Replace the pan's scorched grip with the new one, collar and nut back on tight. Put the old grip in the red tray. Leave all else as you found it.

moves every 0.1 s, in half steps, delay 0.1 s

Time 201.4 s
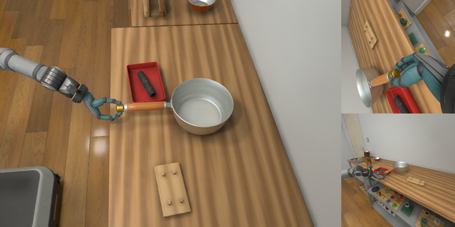C553 R464697401599500510505588452020t513522604i520554605m505555605e344683442

R499500496576502506500
R499500496602500510500
R499500496619500511500e547402450
R501498498630500513500
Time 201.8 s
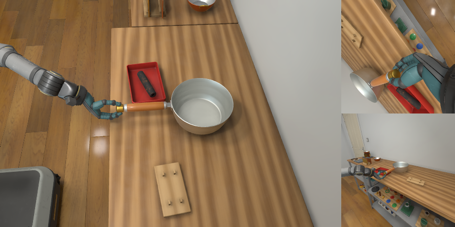C553 R464697400600500509501600491020t512522604i521554605m505554605e348672439

R501498498634500513500e556420425
R499496498636498513500
R499498498636498511500t504515496
R499498498636500511500e557470412
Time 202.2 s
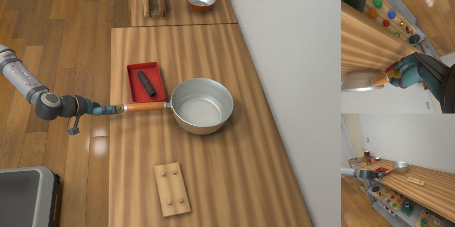C553 R464697400600500509494576565019t512522604i521554605m505554605e358657427

R499498498636500511500
R499500498636498513500
R501500498636498513500
R501500498636498513500e539518436
